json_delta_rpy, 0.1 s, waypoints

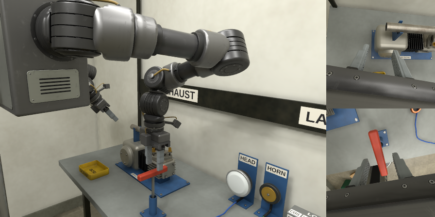R 339 -206 202, 0 0 -100, -12 -99 0, 51. L 464 211 263, 61 -19 -77, -29 -96 0, 50. Camera -176 -733 561, 71 67 -22, 69 -72 1

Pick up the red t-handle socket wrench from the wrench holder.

{"right": {"position": {"x": -0.5, "y": 1.5, "z": -24.4}, "rotation": {"roll": -0.1, "pitch": -0.6, "yaw": 0.6}}, "left": {"position": {"x": 0.2, "y": -0.4, "z": 0.3}, "rotation": {"roll": -0.4, "pitch": -0.3, "yaw": -0.7}}}
